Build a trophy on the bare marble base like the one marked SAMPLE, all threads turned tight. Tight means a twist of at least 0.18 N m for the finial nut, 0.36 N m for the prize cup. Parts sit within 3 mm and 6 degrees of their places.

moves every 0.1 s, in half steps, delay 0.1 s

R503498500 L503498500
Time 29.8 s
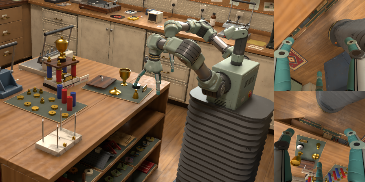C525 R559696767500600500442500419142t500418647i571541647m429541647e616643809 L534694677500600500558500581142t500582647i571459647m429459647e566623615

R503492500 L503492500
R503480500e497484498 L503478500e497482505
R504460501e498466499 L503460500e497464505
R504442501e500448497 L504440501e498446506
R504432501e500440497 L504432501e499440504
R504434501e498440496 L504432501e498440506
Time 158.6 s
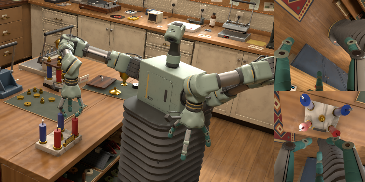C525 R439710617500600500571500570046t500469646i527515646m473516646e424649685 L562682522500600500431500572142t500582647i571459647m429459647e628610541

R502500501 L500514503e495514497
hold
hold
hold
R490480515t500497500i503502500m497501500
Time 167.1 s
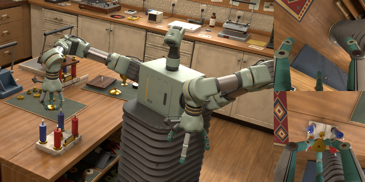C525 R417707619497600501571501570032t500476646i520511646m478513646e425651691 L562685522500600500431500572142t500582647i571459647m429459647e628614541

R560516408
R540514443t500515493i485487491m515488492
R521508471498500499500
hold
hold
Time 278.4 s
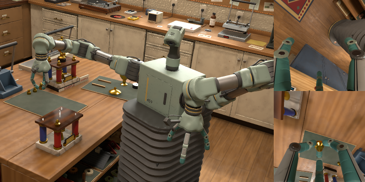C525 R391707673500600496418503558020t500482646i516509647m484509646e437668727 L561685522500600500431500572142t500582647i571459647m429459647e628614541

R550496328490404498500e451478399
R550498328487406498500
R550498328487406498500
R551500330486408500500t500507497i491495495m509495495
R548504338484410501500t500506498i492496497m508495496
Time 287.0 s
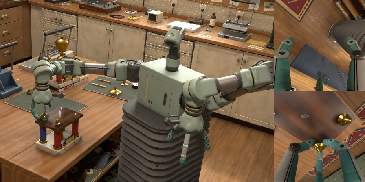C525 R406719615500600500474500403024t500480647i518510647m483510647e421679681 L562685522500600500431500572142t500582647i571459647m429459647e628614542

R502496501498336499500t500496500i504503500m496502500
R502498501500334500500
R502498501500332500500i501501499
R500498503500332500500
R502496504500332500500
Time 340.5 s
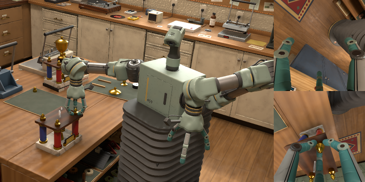C525 R442719635500600500509500400020t500484647i517509647m484509646e425684699 L562685522500600500431500572142t500582647i571459647m429459647e628614541

R500490500499428502500t500499500i501501500m499501500e498466510
R500490500499370502500t500498500i502502500m498502500e498450513
R500492500500344500500t500497499i503502499m496502500e499454509
R503496500500336500500t500494499i504502499m496502500
R503498500500334500500
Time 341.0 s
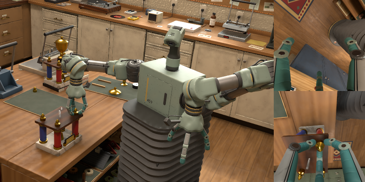C525 R441718635500600500556500417027t500480647i520511646m481511646e425680700 L562685522500600500431500572142t500582647i571459647m429459647e628614542

R503498502500332500500t500497500i501500500
R503498502500332500500
R503496502500332500500
R503496502500332500500
R503496502500334500500
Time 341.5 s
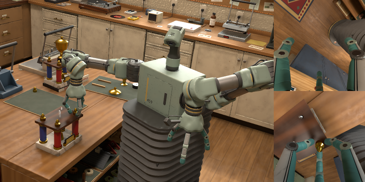C525 R442718635500600500599500513033t500476646i522512646m479512646e425674701 L562685522500600500431500572142t500582647i571459647m429459647e628614541

R502498501500336500500
R502498501500336500500
R500498503500334500500
R502498501500334500500
R500498503500332500500
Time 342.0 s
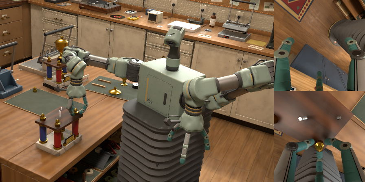C525 R442718635500600500533500594033t500476646i522512646m479512646e425670702 L562685522500600500431500572142t500582647i571459647m429459647e628614541

R502498501500332500500
R502498501500332500500
R502498501500332500500
R502498501500332500500
R502500501500332500500
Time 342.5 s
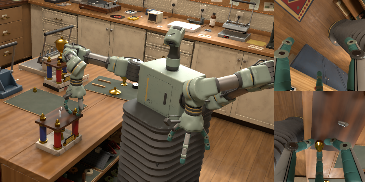C525 R442718635500600500430500572033t500476646i522512646m479512646e425666703 L562685522500600500431500572142t500582647i571459647m429459647e628614541

R502502501500332500500
R500504503500332500500
R500502503500332500500t500505500i496498500m504497500
R500500503500332500500
R502498501500354500500t500505500i496498500m504497500
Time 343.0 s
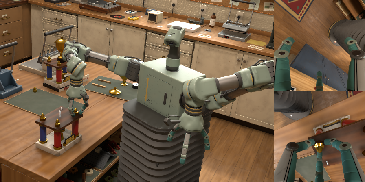C525 R442719635500600500405500469028t500478646i520511646m481511647e426663703 L562685522500600500431500572142t500582647i571459647m429459647e628614541

R502498501500400500500t500505500i496498500m504497500
R502498501500446500500t500505500i500501500m504498500
Rt500501500i499500500m501500500
Rt500504498i495497498m505498497
Rt500506497i492495497m508496496
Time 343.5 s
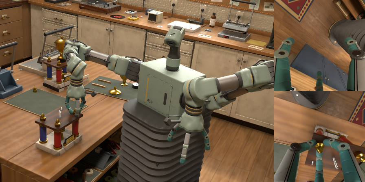C525 R442719635500600500435500424023t500481647i518511647m483509647e426661703 L562685522500600500431500572142t500582647i571459647m429459647e628614541

Rt500505498i494497498m506497497
R500498500500522500500t500505497m506497497
R500498500500570500500t500506497i494497497m507497497
R502498501500616500500
R502498501500648500500
R502498501500660500500t500507497i492498497m507495496
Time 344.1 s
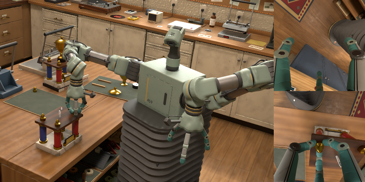C525 R442719635500600500418500443020t500482646i517509646m485509646e426662703 L562685522500600500431500572142t500582647i571459647m429459647e628614541

R500498500500666500500
R500498500500668500500
R500498500500670500500
R500496500500670500500
R500498500499668502500e498512496
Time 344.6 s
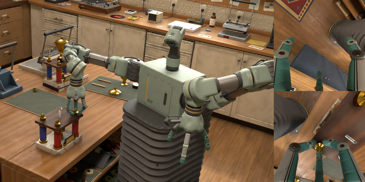C525 R442719635500600500411500546020t500482646i516508646m484509646e425666703 L562685522500600500431500572142t500582647i571459647m429459647e628614541

R500496500499668502500
R502496501500668500500
R502498501500668500500
R502498501500668500500
R502498501500668500500i493499497m508493496
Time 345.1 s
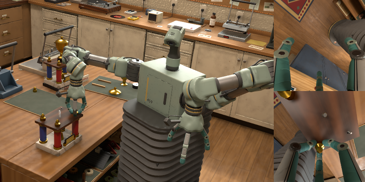C525 R442719635500600500502500600020t500483646i516509646m484509646e425669702 L562685522500600500431500572142t500582647i571459647m429459647e628613541

R500496503500670500500
R500496503500670500500
R502496501500668500500
R502498501500668500500
R502498501500668500500
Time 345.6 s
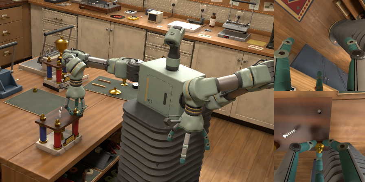C525 R442719635500600500591500542020t500483646i516510646m484509646e425674702 L562685522500600500431500572142t500582647i571459647m429459647e628613541

R502498501500668500500
R502496501500668500500
R502496501500668500500
R502496501500670500500
R502496501500670500500
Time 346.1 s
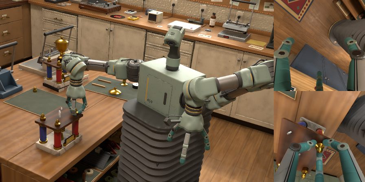C525 R442719635500600500578500437020t500483646i516509646m484509646e425679700 L562685522500600500431500572142t500582647i571459647m429459647e628613541

R502496501500670500500
R500494500500624500500t500503499i495500499m504496498
R500490500500530500500t500501500i499500500m501500500
R500488500500436500500t500499500i501501500m499501500
R500490500500372500500t500498500i502501500m498501500
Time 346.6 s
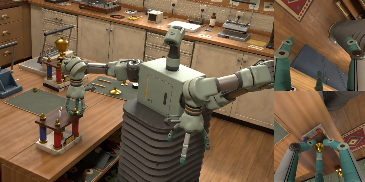C525 R442719635500600500497500400021t500482647i517510647m484509647e425685698 L562685522500600500431500572142t500582647i571459647m429459647e628613541

R502494501500346500500t500497499i503502499m496502499
R502496501500336500500t500497499
R502498501500334500500i502501500m497502500
R502498501500332500500t500498500
R502498501500332500500
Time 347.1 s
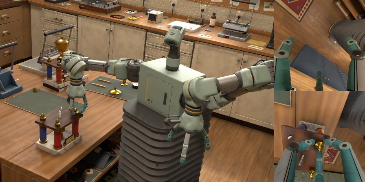C525 R442718635500600500579500438030t500478646i520512646m480512646e425678700 L562685522500600500431500572142t500582647i571459647m429459647e628613541

R502498501500332500500
R503498502500332500500t500499500
R503498502500332500500
R502496504500332500500
R500496503500332500500
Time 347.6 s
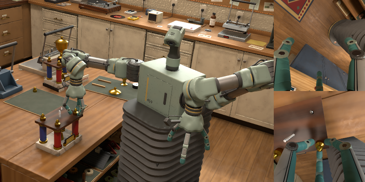C525 R442718635500600500590500543032t500476646i521512646m479512646e425673701 L562685522500600500431500572142t500582647i571459647m429459647e628613541

R502496501500332500500
R502498501500332500500
R502498501500332500500
R502498501498332499500
R502498501498332499500
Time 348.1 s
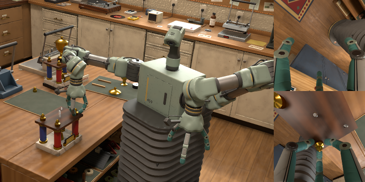C525 R442718635500600500501500600032t500476646i521512646m479512646e425668702 L562685522500600500431500572142t500582647i571459647m429459647e628613541

R502498501500332500500
R500498503500332500500
R500500503500332500500
R502502501500332500500
R502504501500332500500
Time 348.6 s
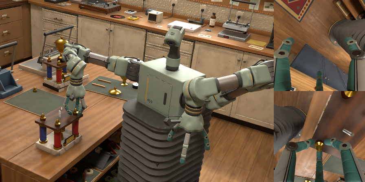C525 R442718635500600500411500545032t500476646i521512646m479512646e426665703 L562685522500600500431500572142t500582647i571459647m429459647e628613541

R502504501500330500500t500504500i496498500m503498500
R502502501500330500500
R502500501500354500500i496498500m504498500
R502498501500400500500t500504500i496498500m504498500
Ri496497500m504498500
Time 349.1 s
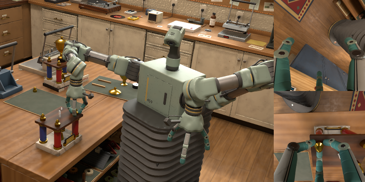C525 R442719635500600500420500440025t500479646i517510647m482511646e426662703 L562685522500600500431500572142t500582647i571459647m429459647e628613541

Rt500499500i500499500m504497500
Rt500502499i497498498m502499499
Rt500505498i493496497m506497497
Ri493496497
R502498501500522500500
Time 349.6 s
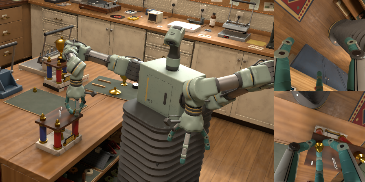C525 R442719635500600500435500424021t500480646i516509647m485509646e426662703 L562685522500600500431500572142t500582647i571459647m429459647e628613541

R500496503500570500500i494497497
R500496503500616500500
R500498503500648500500
R500498503500662500500
R500498503500666500500i492498497m505496497e498512499
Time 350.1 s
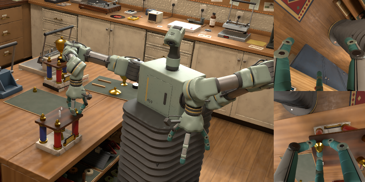C525 R442719635500600500404500471021t500481646i517508647m485510646e426663703 L562685522500600500431500572142t500582647i571459647m429459647e628613541

R500496503500668500500t500505498m505495497
R500496503500668500500t500506497i491498496m506494496
R500496503500668500500
R500496503499668502500
R502496504499668502500t500506498
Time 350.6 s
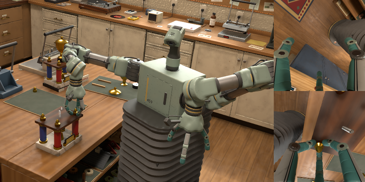C525 R442719635501600500431500573020t500481646i516508646m485509646e426666703 L562685522500600500431500572142t500582647i571459647m429459647e628613541

R502496504500670500500
R503496502500670500500
R503496502500670500500
R502496501500668500500
R502496501500668500500
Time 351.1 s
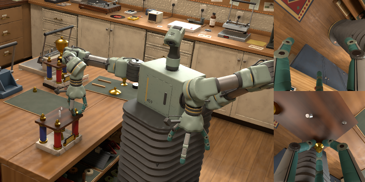C525 R442719635500600500535500594020t500481646i515509646m484509646e425670703 L562685522500600500431500572142t500582647i571459647m429459647e628613541

R502496501500668500500
R502496501500668500500
R503496500500668500500
R503496500500668500500
R503496500500668500500m509494496
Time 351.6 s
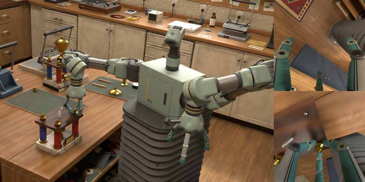C525 R442719635500600500600500510020t500482646i515509646m484509646e425675702 L562685522500600500431500572142t500582647i571459647m429459647e628613541

R500496500500668500500
R500496500500670500500
R500496500500670500500
R500496500500670500500
R500496500500668500500
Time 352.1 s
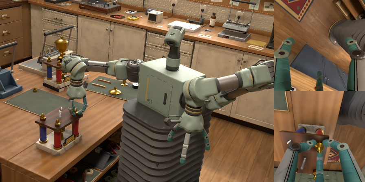C525 R442719635500600500552500415020t500482646i516509646m485510646e425681700 L562685522500600500431500572142t500582647i571459647m429459647e628613541

R500494500500624500500t500503499i495498499m504496498
R500490503500534500500t500501500i499500500m500499500
R500488503500446500500t500499500i501501500m499501500
R500490503500384500500t500498500i502502500m497501500
R502492501500356500500t500496499i503502499m497502499
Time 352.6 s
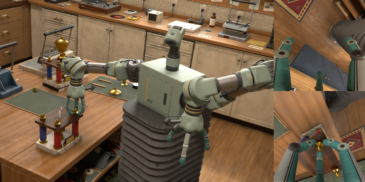C525 R442718635500600500513500401024t500480647i518510647m483511647e425684698 L562685522500600500431500572142t500582647i571459647m429459647e628613541

R502496501500346500500
R500498503500344500500t500498500m497502500
R500498503500344500500t500499500
R502498504500344500500i501500500m498500500
R503498502500344500500t500499500m499500500
